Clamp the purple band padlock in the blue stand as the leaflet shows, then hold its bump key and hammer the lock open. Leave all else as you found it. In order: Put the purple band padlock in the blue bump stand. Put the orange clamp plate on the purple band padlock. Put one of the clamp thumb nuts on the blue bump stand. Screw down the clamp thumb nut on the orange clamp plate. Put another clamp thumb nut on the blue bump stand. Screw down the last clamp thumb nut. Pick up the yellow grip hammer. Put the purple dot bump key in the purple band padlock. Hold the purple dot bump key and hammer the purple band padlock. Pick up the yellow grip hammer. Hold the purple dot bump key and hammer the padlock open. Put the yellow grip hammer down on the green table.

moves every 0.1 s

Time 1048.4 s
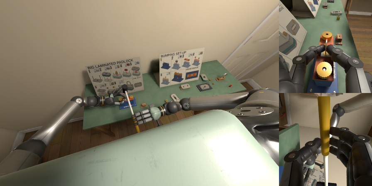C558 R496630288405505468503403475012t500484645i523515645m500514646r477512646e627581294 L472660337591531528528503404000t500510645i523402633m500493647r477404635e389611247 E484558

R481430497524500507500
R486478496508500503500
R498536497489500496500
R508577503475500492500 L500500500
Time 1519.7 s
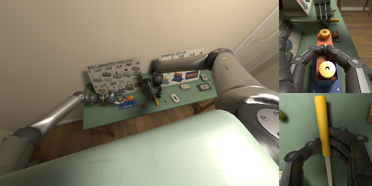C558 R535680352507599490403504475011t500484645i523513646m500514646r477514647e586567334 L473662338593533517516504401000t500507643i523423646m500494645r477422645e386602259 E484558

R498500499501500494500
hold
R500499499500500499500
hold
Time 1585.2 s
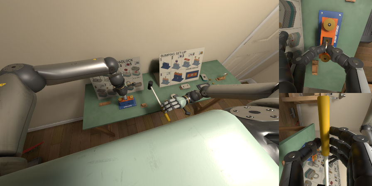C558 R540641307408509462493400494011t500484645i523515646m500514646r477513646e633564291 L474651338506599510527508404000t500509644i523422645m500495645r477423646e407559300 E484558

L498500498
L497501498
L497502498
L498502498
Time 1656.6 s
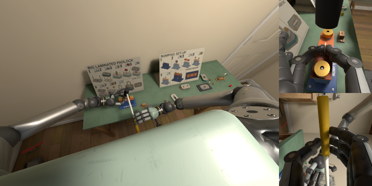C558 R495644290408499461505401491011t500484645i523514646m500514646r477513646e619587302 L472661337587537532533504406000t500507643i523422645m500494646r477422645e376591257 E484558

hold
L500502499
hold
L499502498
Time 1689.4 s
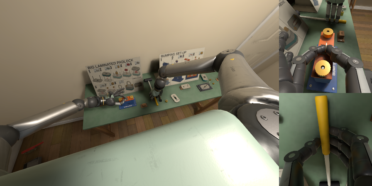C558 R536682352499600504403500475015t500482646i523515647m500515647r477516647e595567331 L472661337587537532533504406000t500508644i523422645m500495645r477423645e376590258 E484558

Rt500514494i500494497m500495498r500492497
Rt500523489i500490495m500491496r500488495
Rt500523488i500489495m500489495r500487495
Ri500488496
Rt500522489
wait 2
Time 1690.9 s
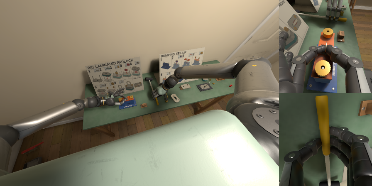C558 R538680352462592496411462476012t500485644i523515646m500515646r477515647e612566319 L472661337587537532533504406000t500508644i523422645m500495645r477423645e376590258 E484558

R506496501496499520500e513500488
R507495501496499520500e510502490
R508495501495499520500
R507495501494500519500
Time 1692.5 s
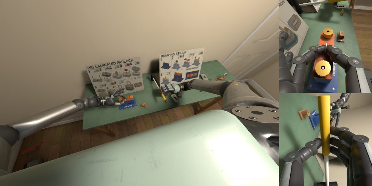C558 R547662352403504476493401514012t500485644i523515647m500515646r477514646e610590309 L472661337587537531533504406000t500508644i523422645m500495645r477423645e376590257 E484558

R504474466502499509500
R503476459505498505500
R503479459506497502500
R502482463505497501500
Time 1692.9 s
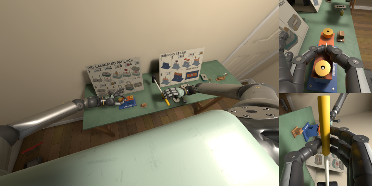C558 R549652336404499473499400509012t500485644i523515646m500515646r477514646e622583300 L472661337587537532533504406000t500508644i523422645m500495645r477423645e375590258 E484558

R501484467505498502500
R501486471505498502500
R502488474504498501500
R501489478503498501500
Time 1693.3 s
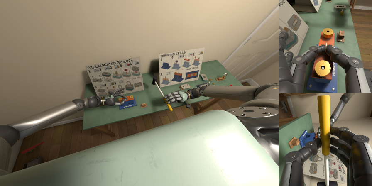C558 R550647324404499471500400503012t500485644i523515646m500515646r477514646e629575294 L472661337587537532533504406000t500508644i523422645m500495645r477423645e376590258 E484558

R501491482503498501500
R500493486
R500495492
hold
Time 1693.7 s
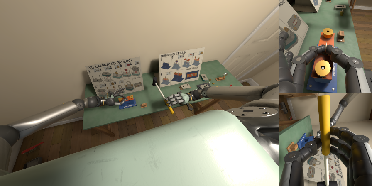C558 R550645319405499469501400501012t500485644i523515646m500515646r477514646e632571292 L472661337587537532533504406000t500508644i523422645m500495645r477423645e376590258 E484558

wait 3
R499499498
hold
R499498498
R499498498
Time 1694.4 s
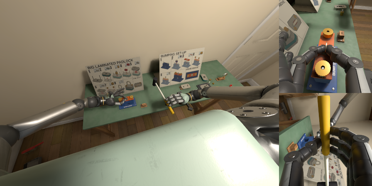C558 R550645319405498469501400502012t500485644i523515646m500515646r477514646e632571292 L472661337587537532533504406000t500508644i523422645m500495645r477423645e376590258 E484558

hold
hold
R490499494502500500500
R481498488503499500500
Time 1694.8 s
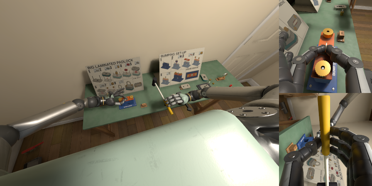C558 R547644318405499469501400500012t500485644i523515646m500515646r477513646e632571292 L472661337587537532533504406000t500508644i523422645m500495645r477423645e375590258 E484558

R474497483503499500500
R469497480503500500500
R463497476503500501500
R459496474504499502500
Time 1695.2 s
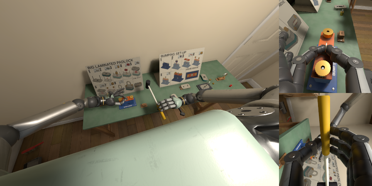C558 R533644309405499468502400497012t500485644i523515646m500515646r477513646e632573291 L472661337587537532533504406000t500508644i523422645m500495645r477423645e376590258 E484558

R457496473504499502500e495508504
R458496473503500501500e494510505
R459495474503500502500e493513504
R461495474503500502500
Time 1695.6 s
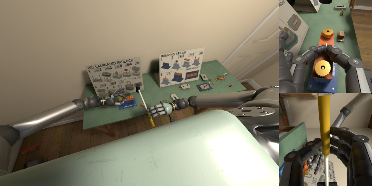C558 R515642298406498467505400492012t500485644i523515646m500514646r477513646e629578293 L472661337587537532533504406000t500508644i523422645m500495645r477423645e376590258 E484558

R464497478
R467500483502501501500
R471502489
R475504492501500500500
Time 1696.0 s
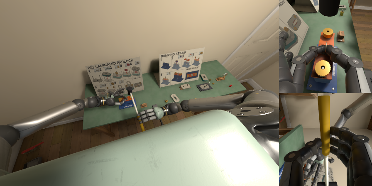C558 R501643292405497468506401491012t500485644i523515646m500514646r477513646e625585294 L472661337587537532533504406000t500508644i523422645m500495645r477423645e376590258 E484558

R480504494
R485502495
R492501497
hold
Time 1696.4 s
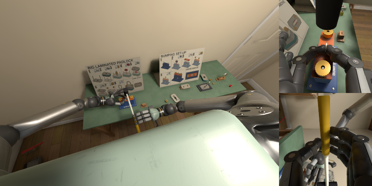C558 R496644290405498468506401491012t500485644i523515646m500514646r477513646e621590295 L472661337587537532533504406000t500508644i523422645m500495645r477423645e376590258 E484558

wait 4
R500499499
hold
hold
R499500498500500504500
R497500497498500509500
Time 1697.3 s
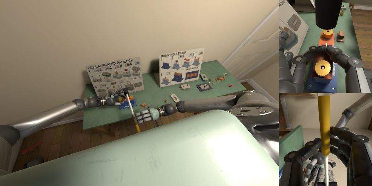C558 R496644291405496468508401491012t500485644i523515646m500514646r477513646e621591295 L472661337587537532533504406000t500508644i523422645m500495645r477423645e376590258 E484558

R496501497498499510500
R497501497499500509500
R498500497499500506500
hold
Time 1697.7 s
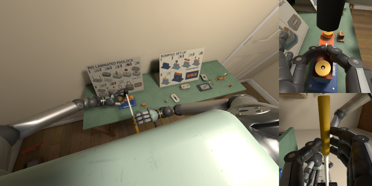C558 R494644290407483468520402495012t500485644i523515646m500514646r477513646e617597294 L472661337587537532533504406000t500508644i523422645m500495645r477423645e376590258 E484558

R500499499
hold
R500496499502500500500
R502481496507500501500
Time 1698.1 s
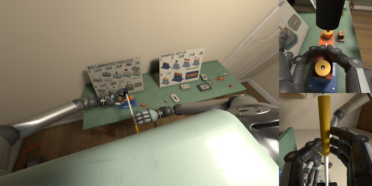C558 R495643289407483467520402493012t500485644i523515646m500514646r477513646e617596294 L472661337587537532533504406000t500508644i523422645m500495645r477423645e376590258 E484558

R502465493512500503500t500521491i500485494r500490496
R492458493515501504500
R483461493514501504500e502488509
R486475495
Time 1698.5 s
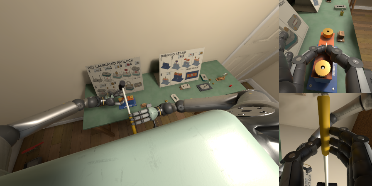C558 R490626287408485465525407474012t500484645i523515646m500514646r477513646e621589296 L472661337587537532533504406000t500508644i523422645m500495645r477423645e376590258 E484558

R496499499501500500500 Lt500482491m500531478
R508540505488498496500
R516577509475497492500
R520594511470496490500t500522490i500488495
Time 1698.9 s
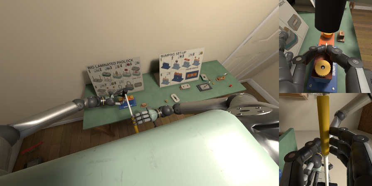C558 R495649290407484466517402499012t500484645i523514646m500513645r477512646e617596296 L472661337587537532533504406000t500508644i523422645m500495645r477423645e376590258 E484558

R516543506486498495500
R511466498511502503500
R508417492526504508500t500522489i500493497m500490496r500485494
R500444493518502506500i500487495r500492497
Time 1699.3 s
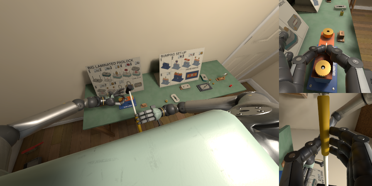C558 R499635290407484466522404484012t500484645i523514646m500514645r477513646e622590294 L472661337587537532533504406000t500508644i523422645m500495645r477423645e376590258 E484558

R489510499497499499500e489511506
R487535503489498497500
R492521501493499498500
hold
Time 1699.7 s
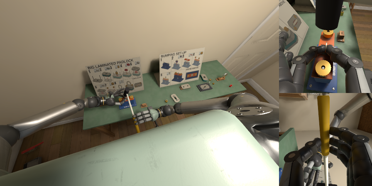C558 R496644290407484466519402495012t500484645i523514646m500514645r477513646e618595295 L472661337587537531532504405000t500508644i523422645m500495645r477423645e376590258 E484558

hold
hold
hold
R501480496508501496500
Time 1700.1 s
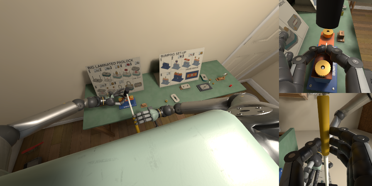C558 R496643290407485466518402493012t500484645i523515646m500514645r477513646e618595295 L472661337587537532533504406000t500508644i523422645m500495645r477423645e376590258 E484558

R501461493515501493500
R490457491516501496500
R479465491513501501500
R482478494508501503500
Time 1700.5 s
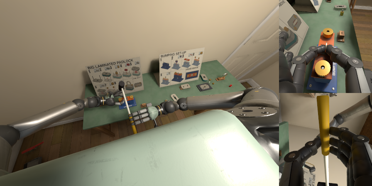C558 R490627287406496466514405473012t500484645i523514646m500514645r477513646e623585297 L472661337587537532533504406000t500508644i523422645m500495645r477423645e376590258 E484558

R495499499501500501500
R509538505488498496500
R518574510476497492500
R522592513470496490500e471538503
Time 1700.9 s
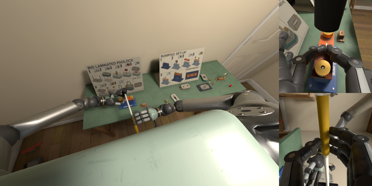C558 R495648290407495464507400496012t500484645i523514646m500514645r477513646e619592297 L472661337587537532533504406000t500508644i523422645m500495645r477423645e376590258 E484558

R520549508484498495500
R515474500509501502500t500522489i500490496r500488496
R512420493526503507500i500494498r500483494
R504433492521503507500i500488495r500489496
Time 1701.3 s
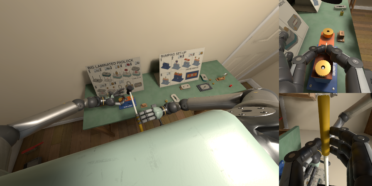C558 R501636290406496465511402483012t500484645i523515646m500514645r477513646e624585295 L472661337587537532533504406000t500508644i523422645m500495645r477423645e376590258 E484558

R488495495501500501500r500491497
R480533500489499497500
R486526501492499498500
hold
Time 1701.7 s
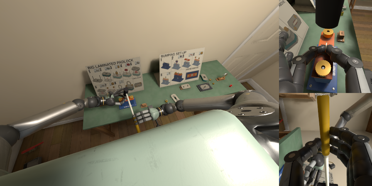C558 R496643290407495465509401491012t500484645i523515646m500514645r477513647e621590296 L472661337587537531532504405000t500508644i523422645m500495645r477423645e376590258 E484558

hold
R501499498
hold
hold
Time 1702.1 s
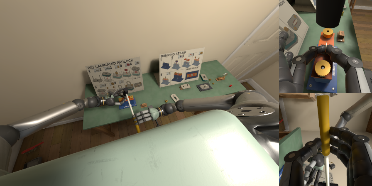C558 R496643290407495465509401491012t500484645i523515646m500514645r477513647e620590296 L472661337587537532533504406000t500508644i523422645m500495645r477423645e376590258 E484558

R499500500
hold
hold
R501481494506501501500
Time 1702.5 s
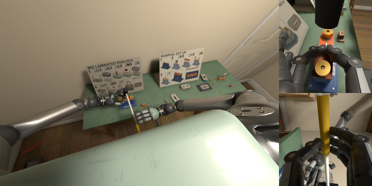C558 R496643290407495465509401490012t500484645i523515646m500514645r477513647e620591296 L472661337587537532533504406000t500508644i523422645m500495645r477423645e376590258 E484558

R500464490511503503500
R490461490512503504500e509484501
R481467491511502504500
R485480495
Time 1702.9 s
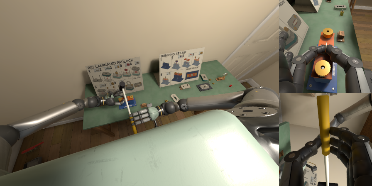C558 R491628287406496467513404474012t500484645i523515646m500514645r477513647e624584296 L472661337587537532533504406000t500508644i523422645m500495645r477423645e376590258 E484558

R495499499501500500500
R507538505489498496500
R516575511476497492500
R520591514470496491500
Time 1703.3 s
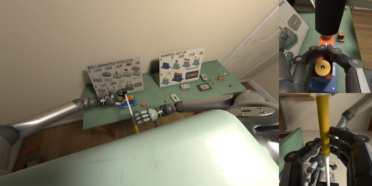C558 R495649290406496465505400498012t500484645i523514646m500514645r477514647e619591297 L472661337587537532533504406000t500508644i523422645m500495645r477423645e376590258 E484558

R517549508484498495500
R512472498509501502500i500491497r500484493
R510421491525503507500i500495499r500480492
R504428491523503507500i500490497r500487495e529455496
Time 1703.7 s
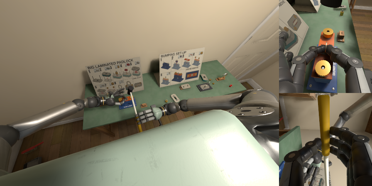C558 R500636290406496466510402484012t500485644i523515646m500514645r477513646e624586295 L472661337587537532533504406000t500508644i523422645m500495645r477423645e376590258 E484558

R490490497503501501500i500486495r500490497e497499505
R482532503489499497500
R486528502
R496508499498499499500
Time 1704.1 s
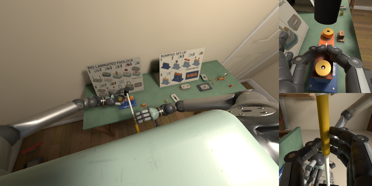C558 R495643290406496466508401492012t500485644i523514646m500514646r477514647e621590296 L472661337587537531532504405000t500508644i523422645m500495645r477423645e376590258 E484558

hold
R501499498
hold
L500499499500501500500
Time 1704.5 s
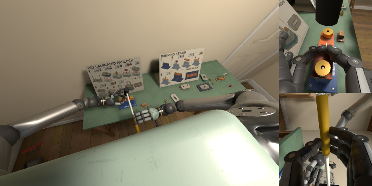C558 R495643290406496466507401492012t500485644i523514646m500514645r477514647e620590297 L472661337587537531532504405000t500508644i523422645m500495645r477423645e376590258 E484558

L500500500500510500500
L500500502500520500500
L499499502500517500500
hold
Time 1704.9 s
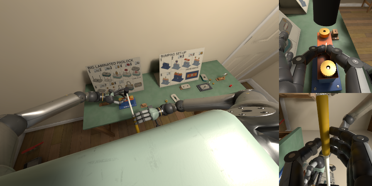C558 R495644290406496466507401492012t500485644i523514646m500514645r477514647e620590296 L472661337592537513513504401000t500508644i523422645m500495645r477423645e380587267 E484558

L500499499500501501500
hold
L500499498500499500500
L501500496500485500500
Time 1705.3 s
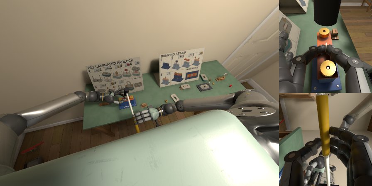C558 R495643290406496466507401492012t500485644i523514646m500514646r477514647e620590297 L472661338591538515515504401000t500508644i523422645m500495645r477423645e380587267 E484558

L502500493500468500500
Ri500488495r500488495 L500499492500471500500
L500499495500486500500
hold
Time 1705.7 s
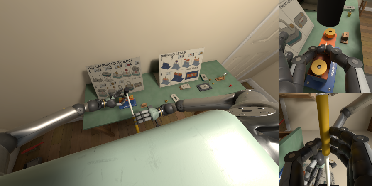C558 R495643291406496466507401492012t500485644i523515646m500514645r477514647e620590297 L472661337582538543545504411000t500508644i523422645m500494645r477423645e375593252 E484558

hold
R503482496506499502500
R503465491511499504500
R490461490512500505500
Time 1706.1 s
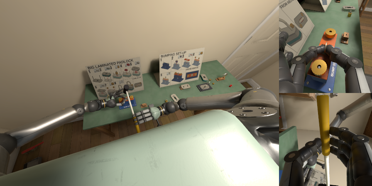C558 R496634288407496465510402483012t500485644i523515646m500514645r477513646e623586296 L472661337582538543545504411000t500508644i523422645m500494645r477423645e375593251 E484558

R476466490511501504500
R480478494507500503500
R494498499501500501500
R509538506489499496500
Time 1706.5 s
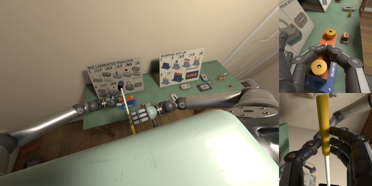C558 R490630287407496465513403478012t500485644i523514646m500514645r477514647e623586298 L473661337582538543545504411000t500508644i523422645m500494645r477423645e375593251 E484558

R520574511477497492500
R525591513471496490500
R523549509
R518473500508501502500i500490497m500490497r500485494e520474499
